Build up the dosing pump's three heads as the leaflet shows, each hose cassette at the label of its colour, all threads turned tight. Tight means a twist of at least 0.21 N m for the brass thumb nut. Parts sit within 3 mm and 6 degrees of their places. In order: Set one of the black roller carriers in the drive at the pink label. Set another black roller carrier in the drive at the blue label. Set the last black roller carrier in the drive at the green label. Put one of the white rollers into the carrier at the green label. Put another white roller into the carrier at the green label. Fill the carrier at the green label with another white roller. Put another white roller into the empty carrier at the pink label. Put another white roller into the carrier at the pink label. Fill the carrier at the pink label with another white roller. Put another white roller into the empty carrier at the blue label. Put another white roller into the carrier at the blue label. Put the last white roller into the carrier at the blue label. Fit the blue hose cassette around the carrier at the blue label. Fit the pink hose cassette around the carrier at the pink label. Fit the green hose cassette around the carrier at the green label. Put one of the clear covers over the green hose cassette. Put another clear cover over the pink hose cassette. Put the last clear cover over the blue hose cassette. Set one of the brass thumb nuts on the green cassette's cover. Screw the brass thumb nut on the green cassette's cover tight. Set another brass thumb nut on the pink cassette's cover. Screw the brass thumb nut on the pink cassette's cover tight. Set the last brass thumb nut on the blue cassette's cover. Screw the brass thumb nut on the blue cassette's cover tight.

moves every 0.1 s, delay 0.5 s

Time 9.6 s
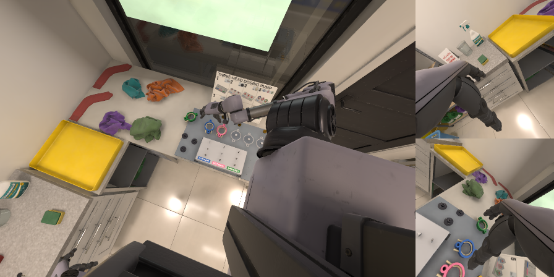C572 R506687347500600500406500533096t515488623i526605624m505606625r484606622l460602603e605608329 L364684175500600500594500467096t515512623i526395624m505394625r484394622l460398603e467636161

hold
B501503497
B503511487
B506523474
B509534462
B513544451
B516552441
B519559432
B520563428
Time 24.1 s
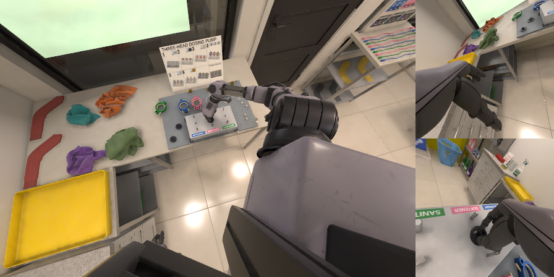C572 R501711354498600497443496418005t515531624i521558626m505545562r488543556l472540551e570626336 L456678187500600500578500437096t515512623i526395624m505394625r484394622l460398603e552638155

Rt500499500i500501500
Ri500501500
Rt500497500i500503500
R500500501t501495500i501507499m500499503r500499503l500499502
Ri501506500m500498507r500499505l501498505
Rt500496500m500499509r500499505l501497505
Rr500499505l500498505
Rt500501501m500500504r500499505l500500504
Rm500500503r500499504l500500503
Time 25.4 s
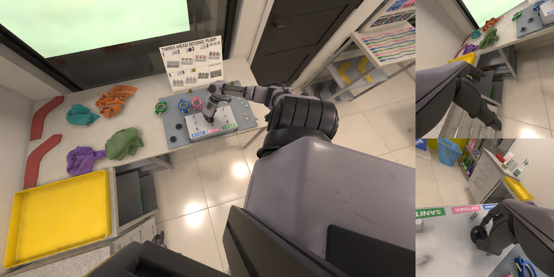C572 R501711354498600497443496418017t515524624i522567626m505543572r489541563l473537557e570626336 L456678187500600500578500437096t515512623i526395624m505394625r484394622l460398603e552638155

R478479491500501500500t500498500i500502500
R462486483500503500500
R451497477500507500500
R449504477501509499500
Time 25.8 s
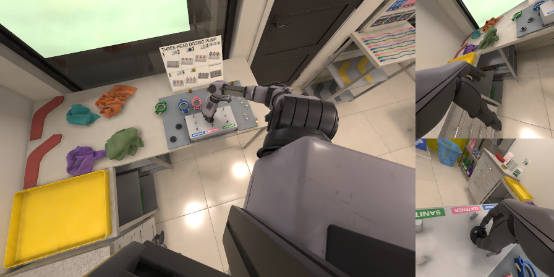C572 R501711354498600497443496418014t515526624i522567626m505543574r489540566l473537559e570626336 L456678187500600500578500437096t515512623i526395624m505394625r484394622l460398603e552638155

R450508477501509499500
R450510477501508499500
R449511477501508500500
R449511477501508500500
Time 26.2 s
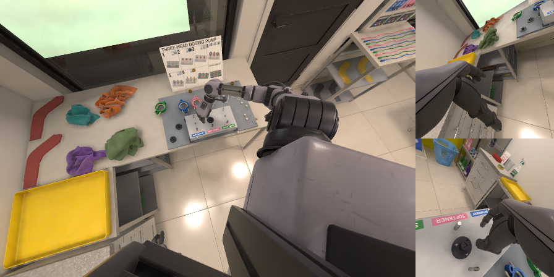C572 R490703349498600497440497420016t515525624i522568626m505543574r489540566l473537559e569626336 L456678187500600499578500437096t515512623i526395624m505394625r484394622l460398603e552638155

R450512478502508500500
R449514477502509499500
R451517477501508500500
R455520479501506500500
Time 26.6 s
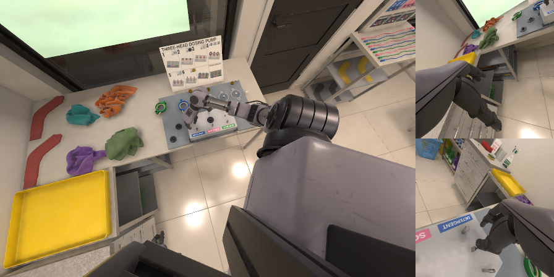C572 R468707339500600498431498428017t515525624i522569626m505543574r489540566l473537559e554640323 L456678187500600499578500437096t515512623i526395624m505394625r484394622l460398603e552638155

R468521486
R482520492501501500500
R494513497
R499505499
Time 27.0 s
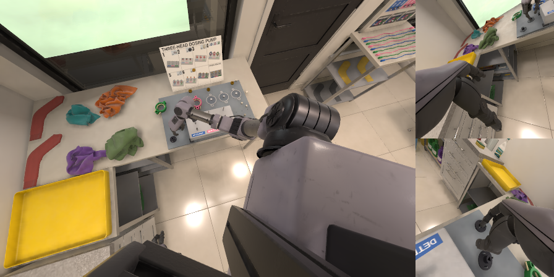C572 R447713330500600499422500437017t515525624i522569626m505543574r489540566l473537559e534647309 L456678187500600499578500437096t515512623i526395624m505394625r484394622l460398603e552638155

hold
hold
hold
hold
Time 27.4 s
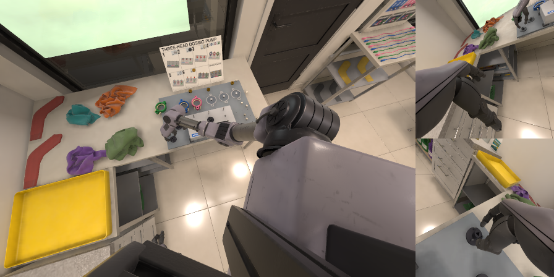C572 R436721325501600500420500440017t515525624i522569626m505543574r489540566l473537559e518646302 L456678187500600500578500437096t515512623i526395624m505394625r484394622l460398603e552638155

hold
hold
R500500501
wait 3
R500505500500501500500
R500510501t500502500i500497500
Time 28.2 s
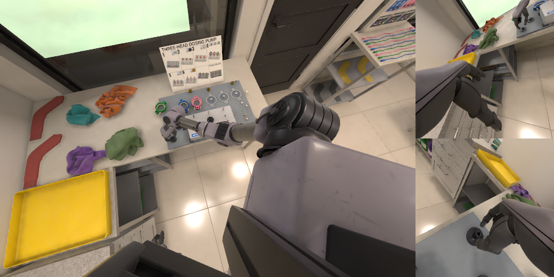C572 R436722325500600500420500440017t515525624i522569626m505543574r489540566l473537559e517646302 L456678187500600500578500437096t515512623i526395624m505394625r484394622l460398603e552638155

R500511500t500506500i499494500
R499507500i499494500
R500504500t500505500i499494500
Rt500504500i499494500
Rt500504500i499493500
